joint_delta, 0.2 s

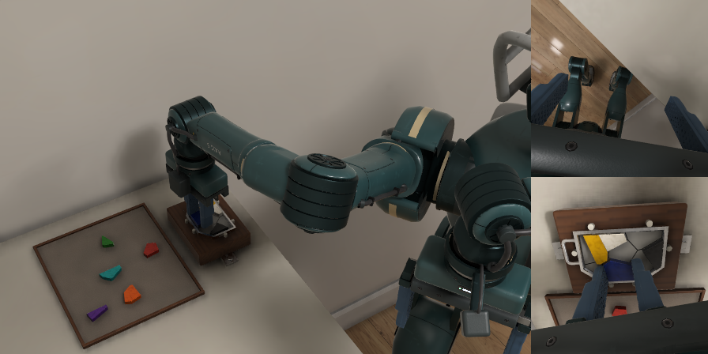R joints 118 4 90 119 66 75 83, 194 -532 49, 0 0 -100, 38 92 0, 28. L joints 140 -4 -109 58 143 -100 59, 412 -59 275, 0 0 -100, 0 -100 0, 110. Torso joints 246. Base. Camera 956 -29 984, -66 -32 -68, -45 89 0

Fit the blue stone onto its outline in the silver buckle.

R500505500497501499498496 B500500500
